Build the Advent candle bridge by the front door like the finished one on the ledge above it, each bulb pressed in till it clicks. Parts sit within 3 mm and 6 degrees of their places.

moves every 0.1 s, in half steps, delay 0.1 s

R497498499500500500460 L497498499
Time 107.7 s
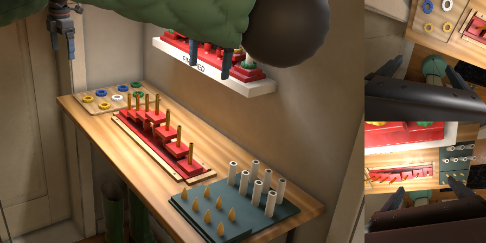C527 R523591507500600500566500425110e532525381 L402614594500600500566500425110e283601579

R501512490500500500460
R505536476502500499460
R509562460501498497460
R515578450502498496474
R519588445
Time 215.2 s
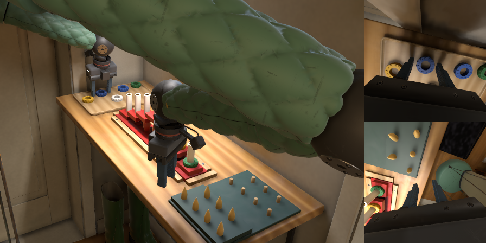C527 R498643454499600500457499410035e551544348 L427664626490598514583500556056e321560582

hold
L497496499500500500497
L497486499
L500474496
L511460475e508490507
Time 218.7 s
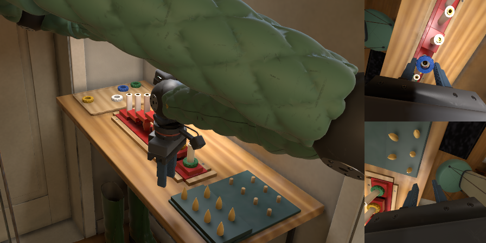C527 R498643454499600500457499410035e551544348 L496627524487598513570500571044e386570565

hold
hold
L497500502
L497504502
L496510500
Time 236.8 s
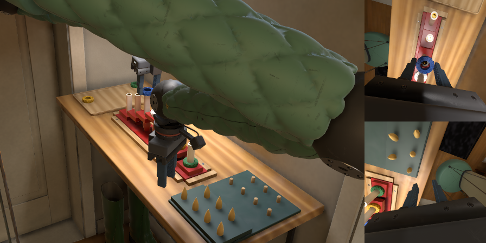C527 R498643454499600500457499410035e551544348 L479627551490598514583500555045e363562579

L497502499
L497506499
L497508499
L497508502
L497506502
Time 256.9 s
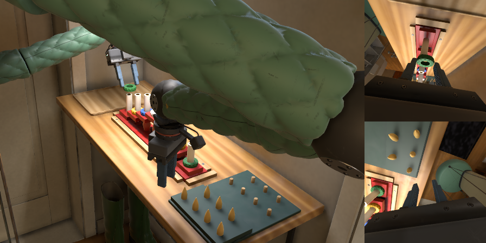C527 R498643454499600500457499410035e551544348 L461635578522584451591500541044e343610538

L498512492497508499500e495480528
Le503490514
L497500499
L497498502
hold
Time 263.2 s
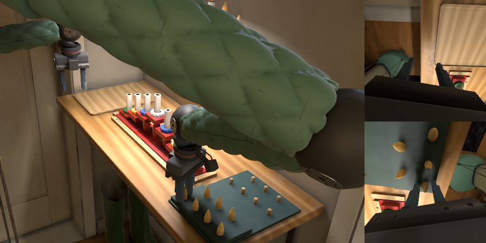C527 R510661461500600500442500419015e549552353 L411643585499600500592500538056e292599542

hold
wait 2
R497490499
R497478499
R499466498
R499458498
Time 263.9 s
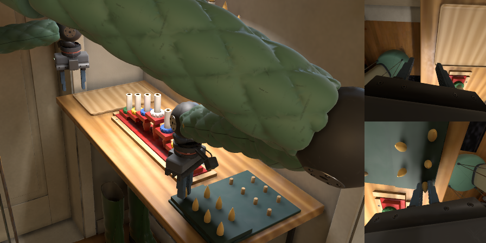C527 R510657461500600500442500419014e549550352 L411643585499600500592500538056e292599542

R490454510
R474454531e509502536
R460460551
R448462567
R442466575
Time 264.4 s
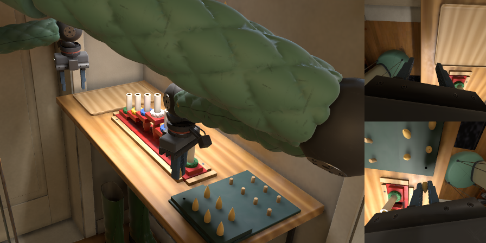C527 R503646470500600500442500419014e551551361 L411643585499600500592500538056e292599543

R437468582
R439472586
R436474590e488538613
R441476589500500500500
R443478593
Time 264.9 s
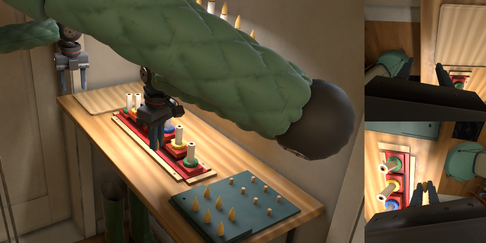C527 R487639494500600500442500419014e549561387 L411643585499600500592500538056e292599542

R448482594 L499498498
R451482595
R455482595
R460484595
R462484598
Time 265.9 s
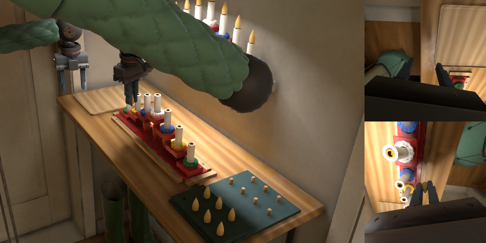C527 R466633549500600499442499419014e531569441 L410643585500600500592500538056e292599542

R479496604
R482500600
R486504589
R490508570
R494512545
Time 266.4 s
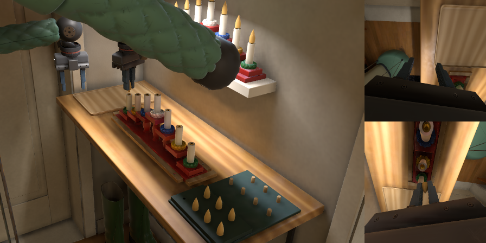C527 R461634575500600499442499419014e518567462 L410643585500600500592500538056e292599542

R498514520
R501510502
hold
hold
R501498497
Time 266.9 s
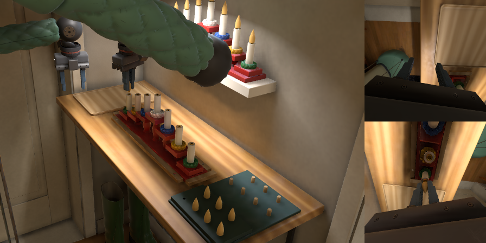C527 R461637577500600500442500419014e516568464 L411643585500600500592500538056e292599542

hold
R499498498
hold
R501498495
hold
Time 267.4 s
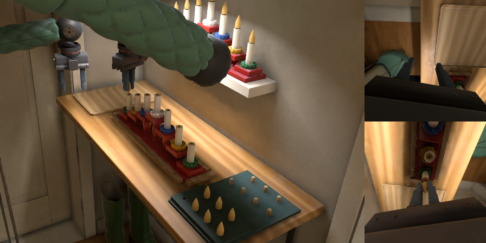C527 R461637577500600500442500419014e516568464 L410643585500600500592500538056e292599542

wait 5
R501496497
hold
hold
hold
R499500498
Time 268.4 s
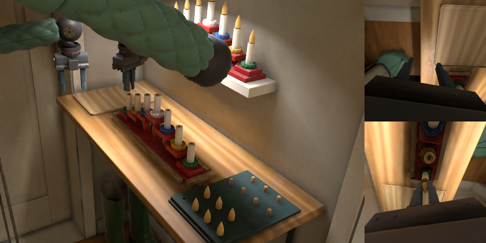C527 R461637577500600500442500419014e516568464 L410643585500600500592500538056e292599542

R499506498
R501510497
R501512497
R501516497
R501522497
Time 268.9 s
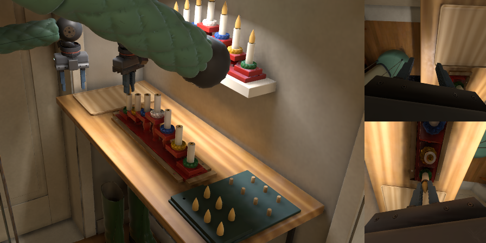C527 R461640577500600500442500419014e515569464 L410643585500600500592500538056e292599542

R501524497
R501530497
R501532497
hold
hold
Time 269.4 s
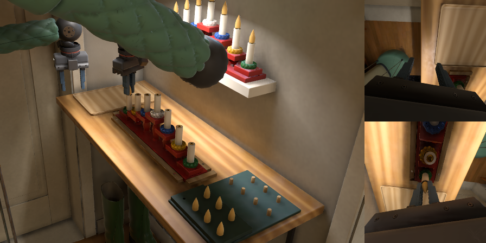C527 R461641577500600500442500419014e514569464 L410643585500600500592500538056e293599542

hold
R501514497
R501498497500500500513
R501492497
hold
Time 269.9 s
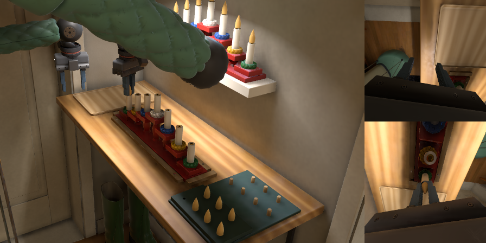C527 R461642578500600499442499419016e515569464 L411644586500600500592500538056e292599543

hold
R499492494
R499482494
R505470493
R524458477
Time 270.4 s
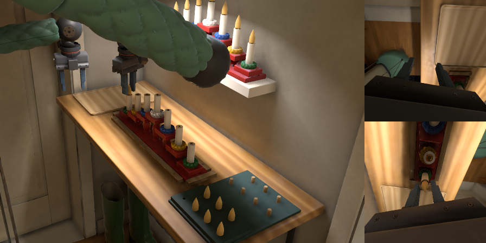C527 R461638577500600500442500419028e516568464 L410643585500600500592500538056e292599542

R543452455500502500500
R545454426e551492443
R532462403e550500430
R524470389500498500500
R521474391
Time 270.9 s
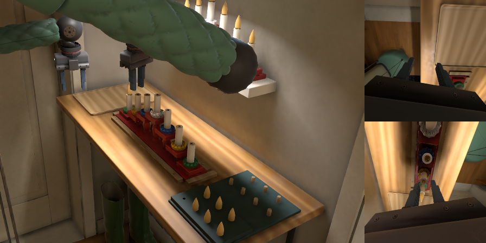C527 R471628557500600500442501419028e531565446 L411643585500600500592500538056e292599542

R522484390
R527492390
R535502392498498501500
R542508396
R549518400
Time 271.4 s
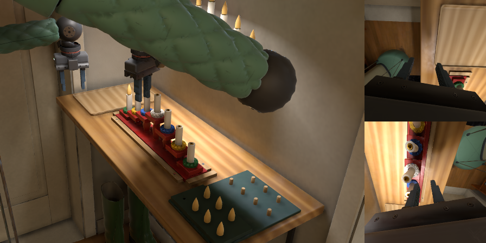C527 R479626529500600500443501418028e543563421 L410643585500600500592500538056e292599542

R557524403498502501500
R562526407
R563526409
R565528408
R561526414
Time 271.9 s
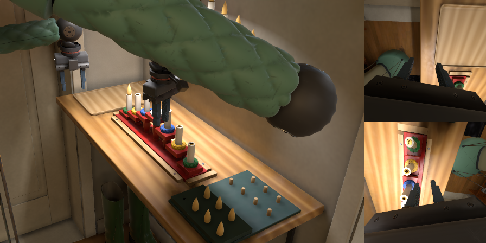C527 R495634505500600500442500419028e550559393 L411643585500600500592500538056e292599542

R562528411
R563528409
R562528411
R562528411
R560528412
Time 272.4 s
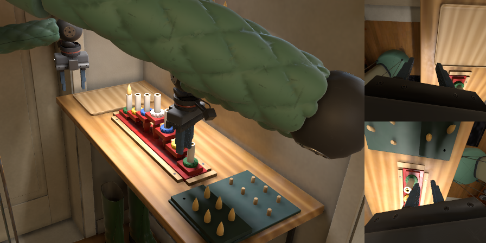C527 R512642481500600500442500419028e552551367 L411643585500600500592500538056e292599542

R559528413
R554526425
R546528435
R525520463
R505512488
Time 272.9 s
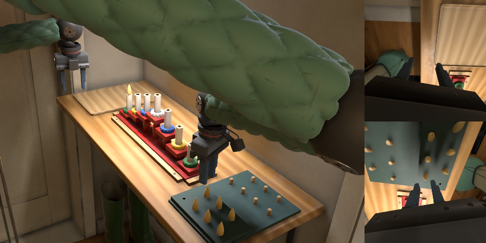C527 R525649463500600500442500419028e551544350 L411643585499600500592500538056e292599542

R498504501
hold
hold
hold
hold
hold
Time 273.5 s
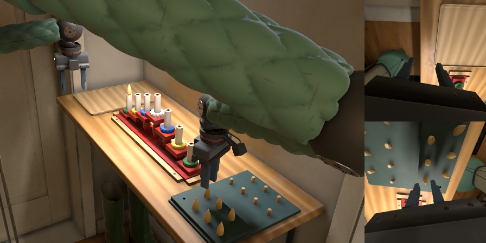C527 R525650463500600500442500419028e551545350 L411643585499600500592500538056e292599542

R496496500
R495496503
hold
hold
hold
R499518498
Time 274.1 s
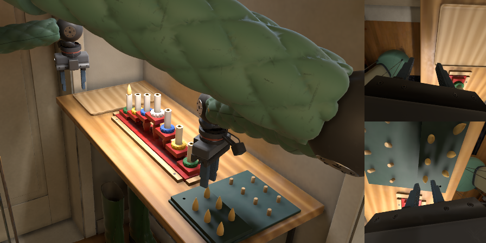C527 R525650464500600500442500419028e551545351 L411643585499600500592500538056e292599542

R499538498e499518519
R497542499e499520522
R497532499
R497522499
R497512499
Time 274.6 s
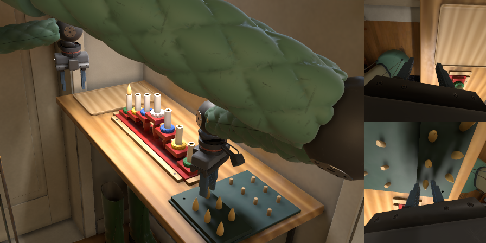C527 R525659463500600500442499419028e550549353 L411643585499600500592500538056e292599542

R497504499
hold
hold
R497498499502500499472
hold
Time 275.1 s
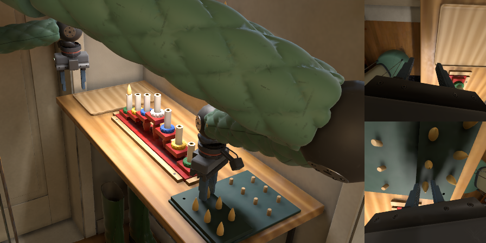C527 R525661464500600500442500419028e550549353 L411643585499600500592500538056e292599542

hold
R497496499
hold
hold
R497490499
R497480499
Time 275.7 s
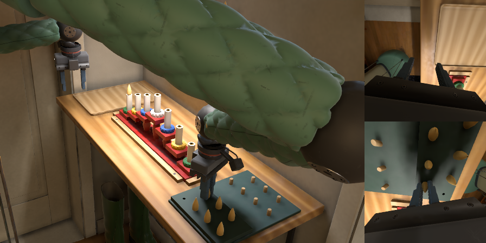C527 R525660463500600500442500419014e550549353 L411643585499600500592500538056e292599542

R499468498
R499458498
R487452510
R466452529
R446456547
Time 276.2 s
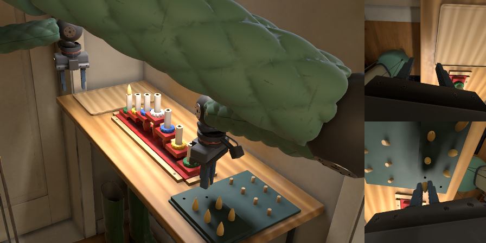C527 R522650466500600501442501419014e551546353 L411643585499600500592500538056e292599542

R433458559
R428460567e504532579
R423462574e502534591
R425464578
R426466579500500500500
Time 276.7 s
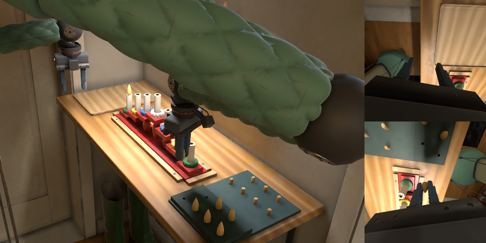C527 R504640484500600500442500419014e552554372 L411643585499600500592500538056e292599543

R429466582
R433468584
R438468589
R443470590
R449472592
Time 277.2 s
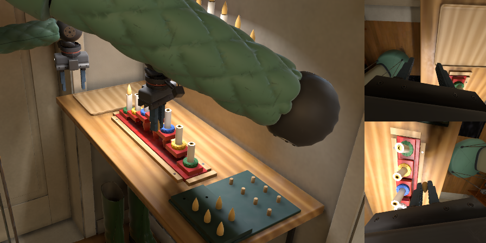C527 R487633508500600500442500419014e548563398 L411643585499600500592500538056e292599542

R453474596
R458476596
R460478599
R466482602
R471488602
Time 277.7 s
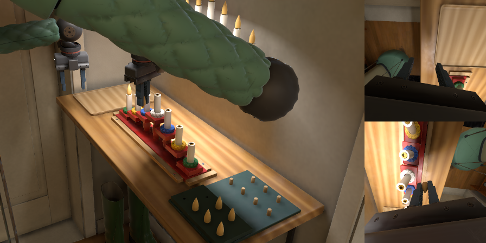C527 R476627535500600500442500419014e540566426 L410643585500600500592500538056e292599542

R475492604
R479498600
R483504591
R488508576
R493512552
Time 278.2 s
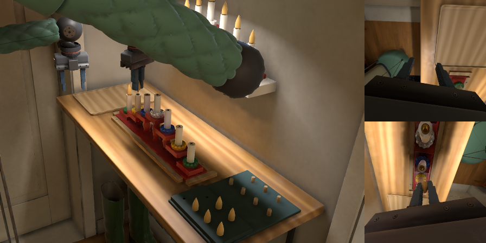C527 R470628561500600499442500419014e529566449 L410643585500600500592500538056e292599542

R499516522
R501512502
hold
hold
R500498496
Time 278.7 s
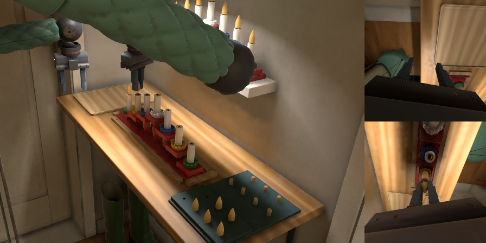C527 R470631564500600500442500419014e527566451 L411643585500600500592500538056e292599542

hold
hold
hold
R504496495
hold
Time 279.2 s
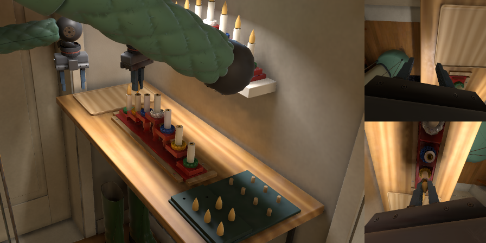C527 R470631564500600500442500419014e527566451 L410643585500600500592500538056e292599542

hold
R498498497
hold
hold
hold
hold
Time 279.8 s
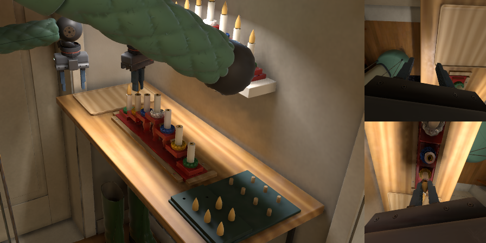C527 R470631564500600500442500419014e527567451 L410643585500600500592500538056e292599542

hold
R501500497
R499504498
R499508498
R499512498
R501518497
R500522496
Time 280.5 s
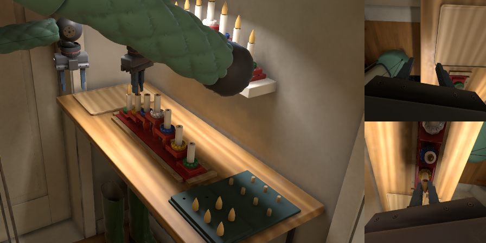C527 R470634564500600500442500419014e526568451 L410643585500600500592500538056e292599542

R500524496
R500532496
hold
R501532497
hold
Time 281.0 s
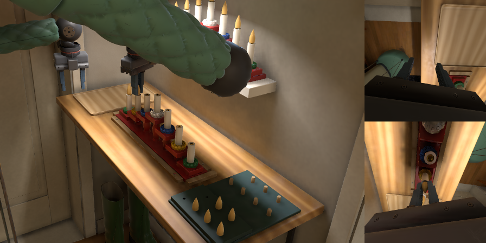C527 R470635564500600500442500419014e525568452 L410643585500600500592500538056e292599542

hold
R502512496
R502496496500500500513
R502492496
hold
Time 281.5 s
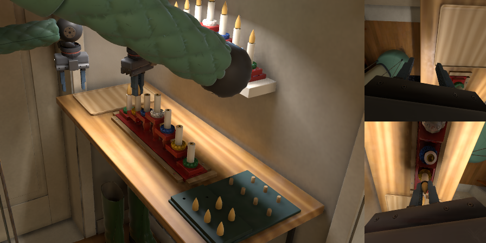C527 R470635565500600499442500418028e526568451 L411644586500600500592500538056e292599543

hold
R497492495
R497482495
R503470494
R524462482
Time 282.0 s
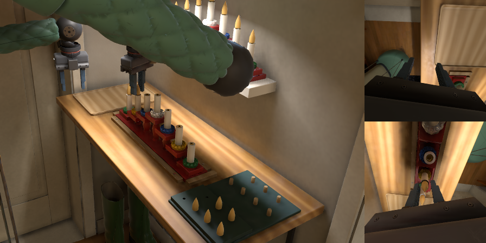C527 R470632564500600500442500418028e527567451 L410643585500600500592500538056e292599542

R545458462
R555454436
R557456419
R554464409
R552472401
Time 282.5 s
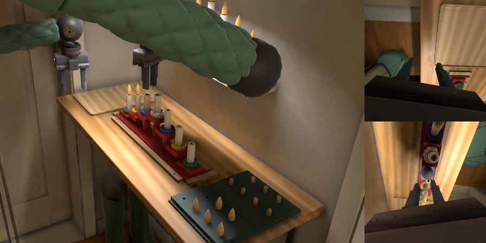C527 R484622547500600500442500419028e540560434 L411643585500600500592500538056e292599542

R549482400
R547488401
R546496400
R543504402
R542510400
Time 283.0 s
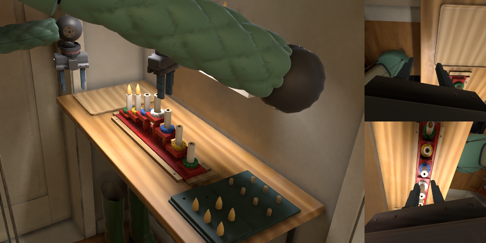C527 R496620521500600500442500418028e550556407 L410643585500600500592500538056e292599542

R538512402
R537518400
R536522401
R532528403
R529532402
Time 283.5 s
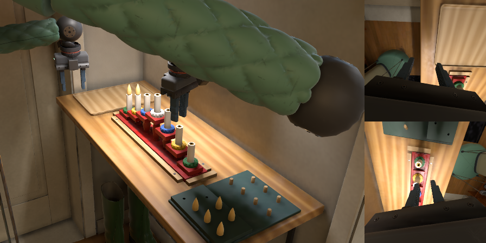C527 R506625495500600500442500418028e554551380 L411643585500600500592500538056e292599542

R528538401
R526540400
R522546402
R522548402
R520550406
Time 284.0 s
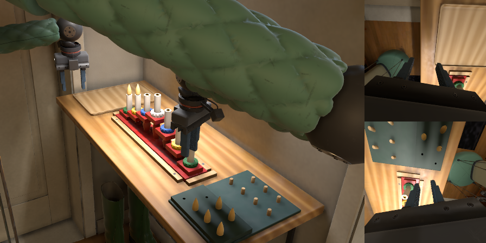C527 R513637469500600500442500418028e552545354 L411643585500600500592500538056e292599542

R519552408
R514548420
R513540437
R505528465
R500514488
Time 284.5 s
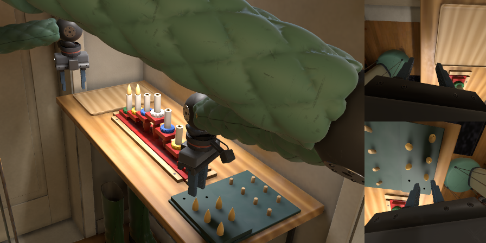C527 R517649450500600500442500419028e549541341 L411643585499600500592500538056e292599542

R497504499
hold
hold
hold
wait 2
R495496503
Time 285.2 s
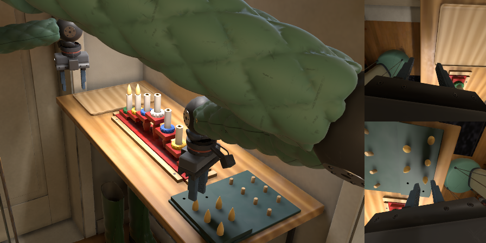C527 R517650450500600500442500419028e549541340 L411643585499600500592500538056e292599542

hold
hold
hold
R497518499
R497538499
